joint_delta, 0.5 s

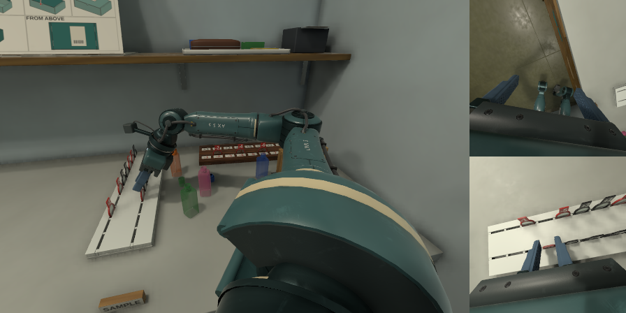R joints 94 85 -92 102 -77 58 -22, 488 -395 70, 47 34 -82, 59 -81 1, 27. L joints 129 25 -113 69 124 -98 39, 520 169 247, 0 0 -100, 0 -100 0, 110. Torso joints 252. Base. Head -67 29. Camera 65 -83 406, 34 -80 -49, -92 -39 0

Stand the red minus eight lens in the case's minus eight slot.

R487500494500497482496489 B500500500
